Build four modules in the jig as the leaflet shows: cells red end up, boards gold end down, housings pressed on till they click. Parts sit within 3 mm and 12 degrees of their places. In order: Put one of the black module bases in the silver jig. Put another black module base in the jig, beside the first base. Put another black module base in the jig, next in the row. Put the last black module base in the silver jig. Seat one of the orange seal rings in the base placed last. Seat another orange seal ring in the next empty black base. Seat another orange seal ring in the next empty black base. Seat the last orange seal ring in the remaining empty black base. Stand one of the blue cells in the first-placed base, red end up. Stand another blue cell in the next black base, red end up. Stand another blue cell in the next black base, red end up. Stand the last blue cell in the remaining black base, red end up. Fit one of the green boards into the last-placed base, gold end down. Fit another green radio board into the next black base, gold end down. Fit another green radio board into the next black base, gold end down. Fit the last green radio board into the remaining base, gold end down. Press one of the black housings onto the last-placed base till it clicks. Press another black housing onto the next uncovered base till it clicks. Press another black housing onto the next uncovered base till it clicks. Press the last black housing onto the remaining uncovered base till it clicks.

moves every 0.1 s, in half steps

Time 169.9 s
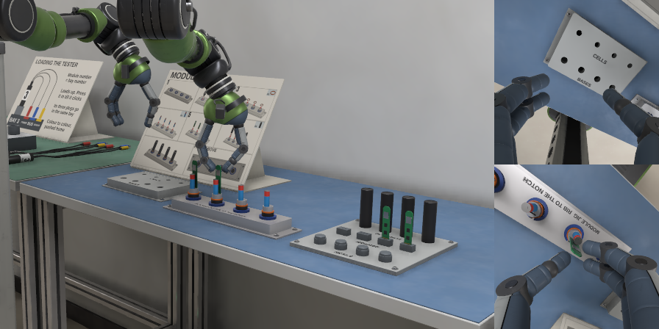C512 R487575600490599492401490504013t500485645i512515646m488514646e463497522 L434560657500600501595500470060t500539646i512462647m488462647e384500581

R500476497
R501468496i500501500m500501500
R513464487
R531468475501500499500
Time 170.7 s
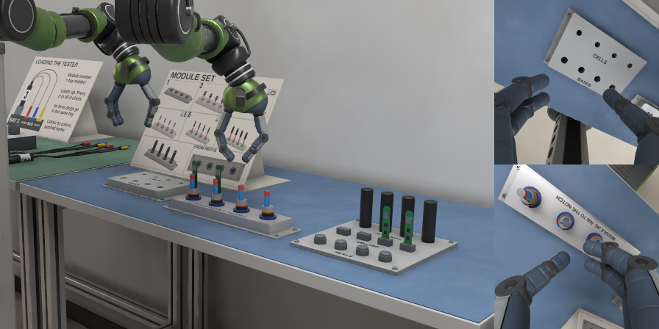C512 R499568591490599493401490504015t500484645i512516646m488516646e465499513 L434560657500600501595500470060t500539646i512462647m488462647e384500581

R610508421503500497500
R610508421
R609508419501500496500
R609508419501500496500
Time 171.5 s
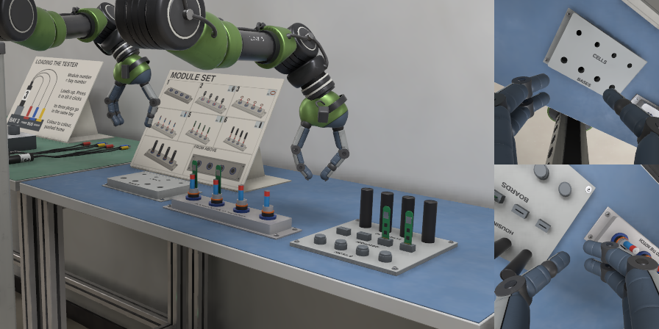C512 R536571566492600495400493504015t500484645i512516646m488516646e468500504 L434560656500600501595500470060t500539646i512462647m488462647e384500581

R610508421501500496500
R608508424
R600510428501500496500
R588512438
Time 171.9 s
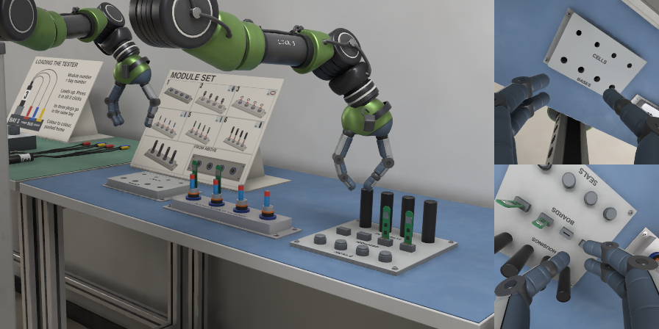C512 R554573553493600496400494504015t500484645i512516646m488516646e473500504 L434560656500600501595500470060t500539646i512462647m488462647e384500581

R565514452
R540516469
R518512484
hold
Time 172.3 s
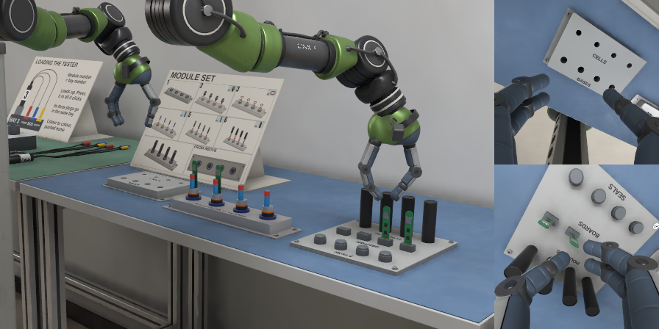C512 R563575547494600496400494504015t500484645i512516646m488516646e477499505 L434560656500600501595500470060t500539646i512462647m488462647e384500581

R500502497501502499500
hold
hold
hold
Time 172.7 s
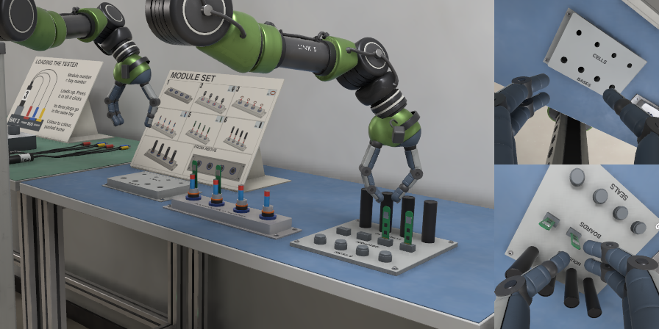C512 R564576547495600497400495504015t500484645i512516646m488516646e477499505 L434560656500600501595500470060t500539646i512462647m488462647e384500581

R497510500499498499500
R496520501
R496528501
R497528500
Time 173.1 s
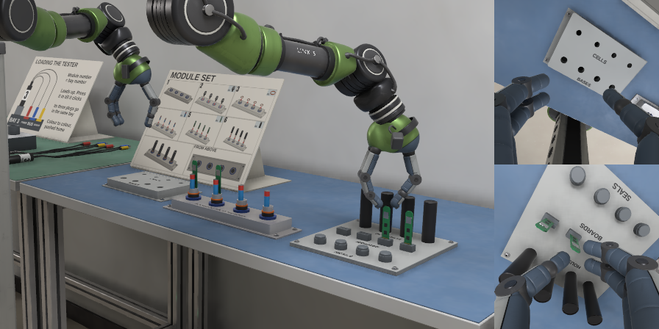C512 R563579547495600496400495504015t500484645i512516646m488516646e478499505 L434560656500600501595500470060t500539646i512462647m488462647e384500581

R499522499
R499516499
hold
hold
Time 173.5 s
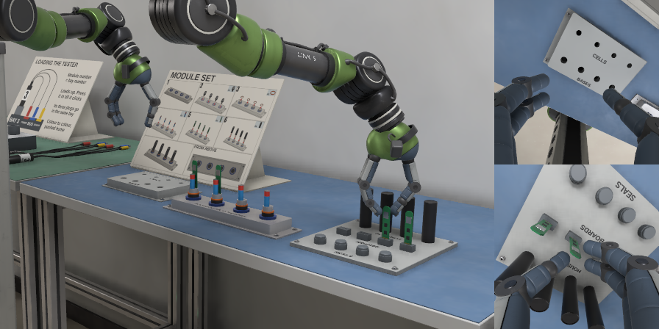C512 R563582547495600496400495504015t500484645i512516646m488516646e479498506 L434560656500600501595500470060t500539646i512462647m488462647e384500581

hold
Rt500503500i500497500m500496500
Rt500504500i500496500m500495500
Ri500496500
Rt500504500i500496500m500495500
Rt500504500i500496500m500495500
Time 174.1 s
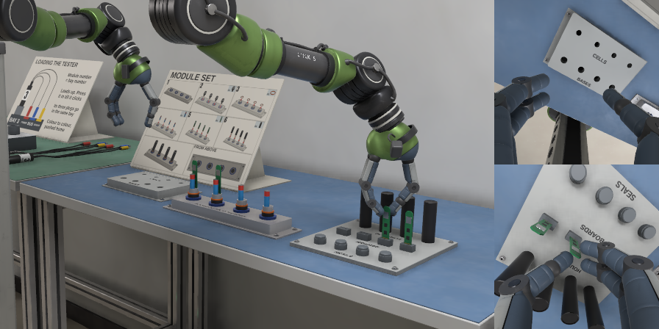C512 R563582547495600496400495504006t500488645i512512646m488511647e479498506 L434560656500600501595500470060t500539646i512462647m488462647e384500581

Rt500504500i500496500m500495500
Rt500504500i500496500m500495500
Rt500504500i500496500
Ri500495500
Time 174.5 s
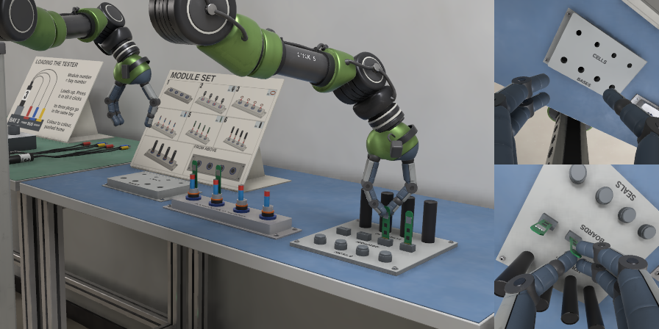C512 R563582547495600496400495504000t500493645i512508647m488505647e479498506 L434560656500600501595500470060t500539646i512462647m488462647e384500581

Rt500503499i500497499m500497499
Rt500507496i500495497m500494497
Rt500510495i500492496m500492496
Rt500509495
Ri500492497m500493497
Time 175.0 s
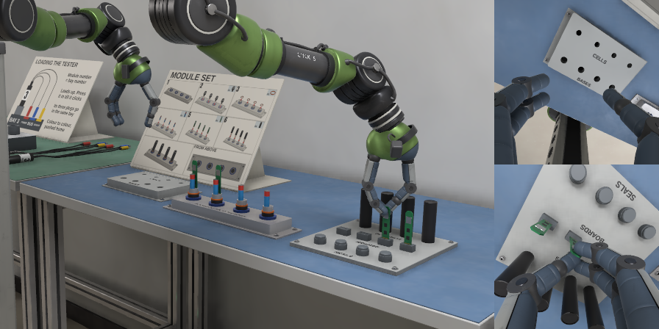C512 R563582547495600496400495504000t500496643i512506646m488503645e479498506 L434560656500600501595500470060t500539646i512462647m488462647e384500581

Rt500508496
R499494499i500493497
R499488499
R499476499
R499464499
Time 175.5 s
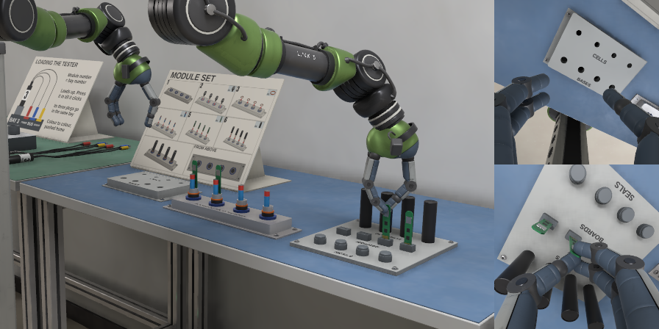C512 R563581547495600496400495504000t500496643i512505646m488502645e478499506 L434560656500600501595500470060t500539646i512462647m488462647e384500581

R492456506
R476454518500500503500
R452462537497500506500
R426472557497500508500
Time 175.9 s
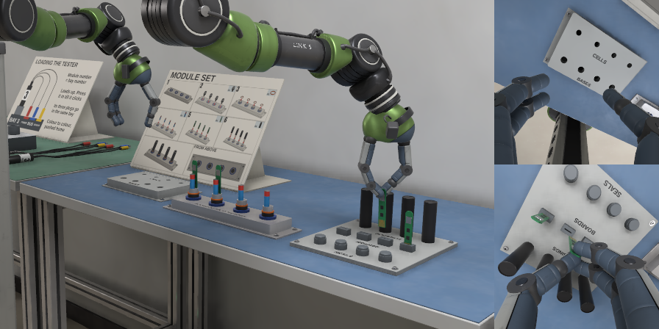C512 R560574550494600496400494504000t500496643i512505646m488502645e476499505 L434560656500600501595500470060t500539646i512462647m488462647e384500581

R408482575496502513500
R397488583496502516500
R394492586494502520500
R394492586494502520500
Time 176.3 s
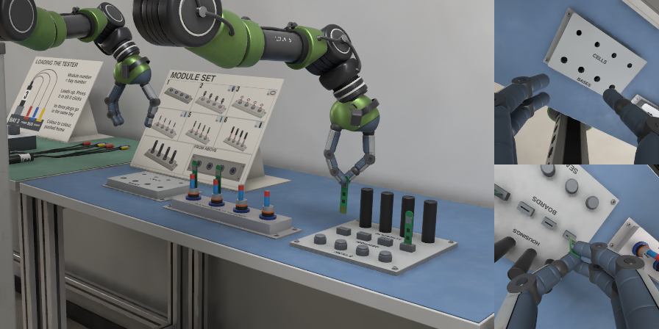C512 R544571563487599493401487505000t500496643i512505646m488502645e473499507 L434560656500600501595500470060t500539646i512462647m488462647e384500581

R394492586493502521500
R394492586493502521500
R392492585494502523500
R394492586496502521500
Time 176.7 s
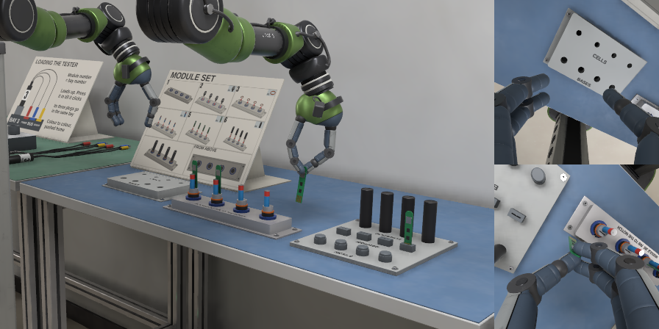C512 R526570577476596490403476507000t500496643i512505646m488502645e474498514 L434560656500600501595500470060t500539646i512462647m488462647e384500581

R398494582494502520500
R408496575494502517500
R426500559497502514500
R450508538497500511500
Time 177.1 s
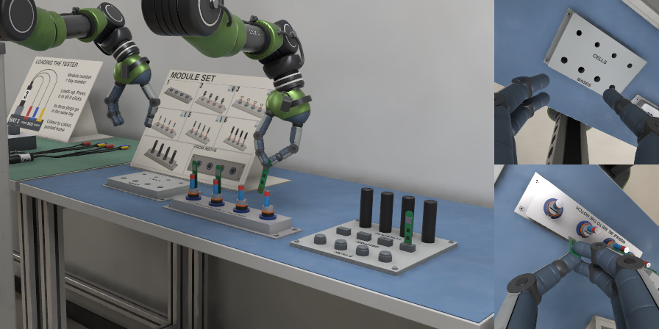C512 R511570590466593487406467508000t500496643i512505646m488502645e474495523 L434560657500600501595500470060t500539646i512462647m488462647e384500581

R472510520
hold
R494504503
hold
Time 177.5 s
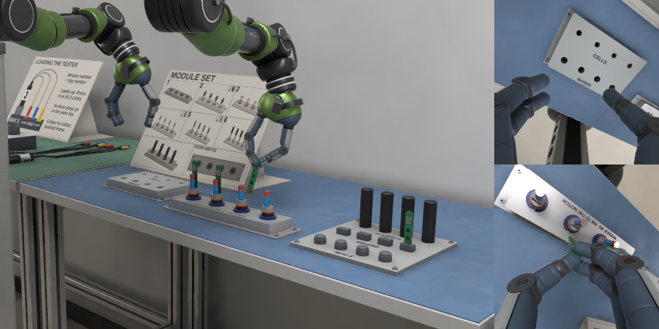C512 R507571593463592486407464509000t500496643i512505646m488502645e475494526 L434560657500600501595500470060t500539646i512462647m488462647e384500581

R499500499
hold
hold
R500498497499500501500
R500500497496500501500
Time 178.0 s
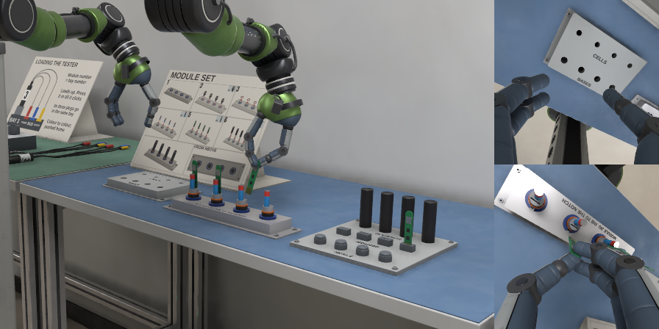C512 R507571593463592486407464509000t500496643i512505646m488502645e475494526 L434560657500600501595500470060t500539646i512462647m488462647e384500581

R499500499492498503500
R499500499487496504500
R500500500486494506500
R499500499483494506500
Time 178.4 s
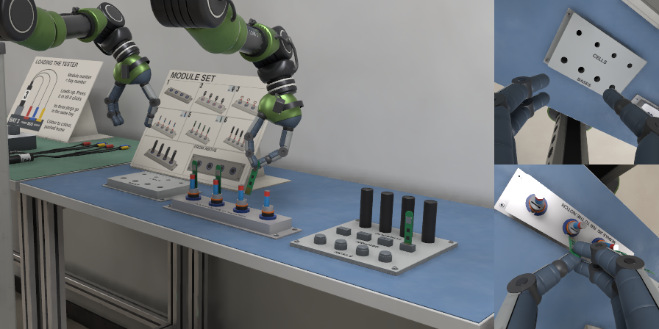C512 R507571593461590479408462509000t500496643i512505646m488502645e476492530 L434560657500600501595500470060t500539646i512462647m488462647e384500581

R499498499487494504500
R499498499492496503500
R500498497496498501500
hold
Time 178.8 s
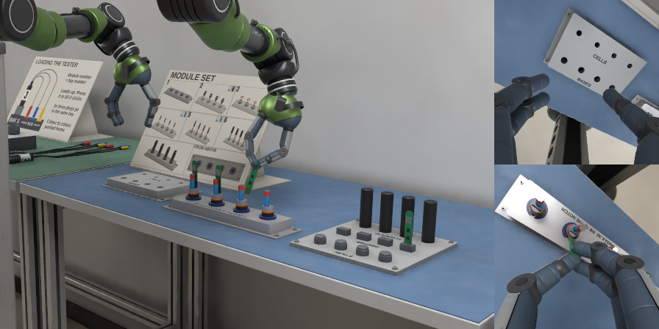C512 R507571593460588473408461509000t500496643i512505646m488502645e478490534 L434560657500600501595500470060t500539646i512462647m488462647e384500581

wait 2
R497500497
R494502494
R490504490
R490504487
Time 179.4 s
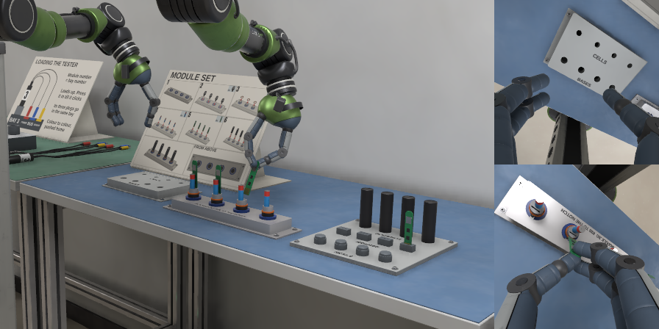C512 R506572592460588473408461509000t500496643i512505646m488502645e478490534 L434560657500600501595500470060t500539646i512462647m488462647e384500581

R492504489
R493506490
R496506493
R497506494
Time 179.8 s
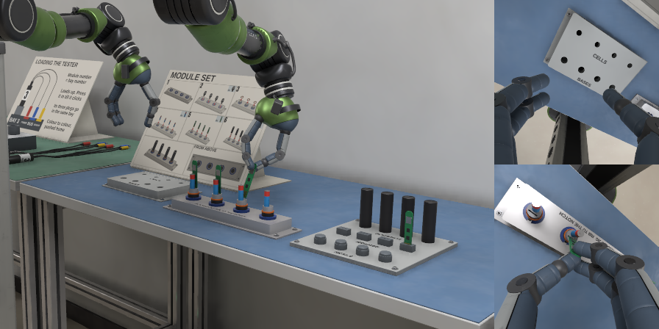C512 R505573591460588473408461509000t500496643i512505646m488502645e477491532 L434560656500600501595500470060t500539646i512462647m488462647e384500581

R500504497
hold
R500500497503500497500
R499500496506498494500
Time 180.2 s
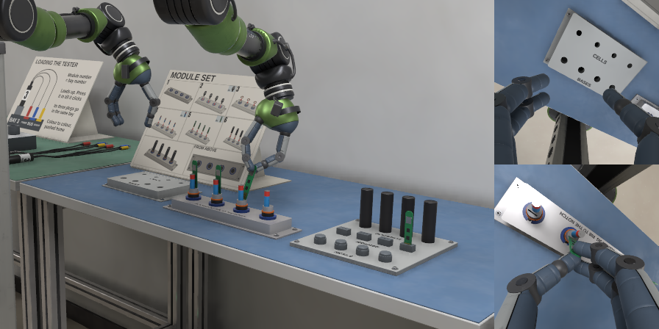C512 R505573591460588473408461509000t500496643i512505646m488502645e477491532 L434560657500600501595500470060t500539646i512462647m488462647e384500581

R493500493508498489500
R489498492511498483500
R484498487513498482500
R483498489513498479500
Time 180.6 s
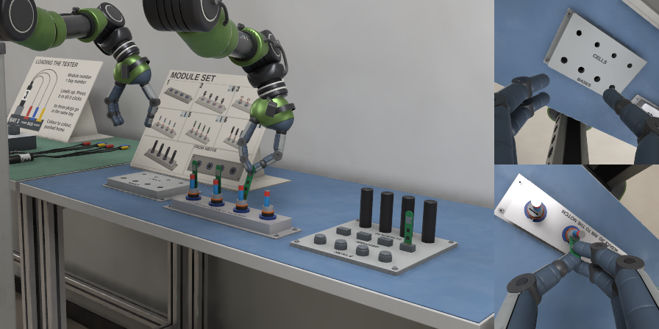C512 R504574590468592478405468506000t500496643i512505646m488502645e473494526 L434560657500600501595500470060t500539646i512462647m488462647e384500581

R483498489513498479500
R484500490513498479500
R484502490513500479500
R486504489511500480500
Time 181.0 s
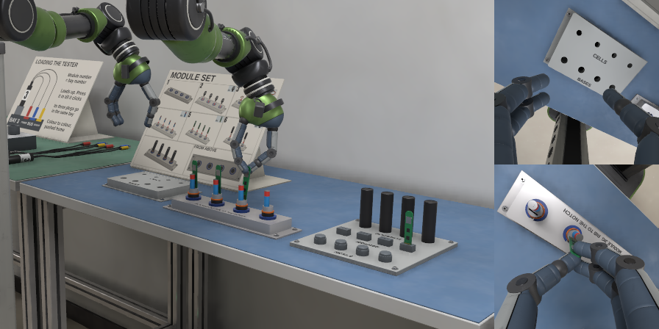C512 R501574589480597484402480503000t500496643i512505646m488502645e468498518 L434560656500600501595500470060t500539646i512462647m488462647e384500581

R486506489513496482500
R487506490510492484500
R490504493508492489500
hold
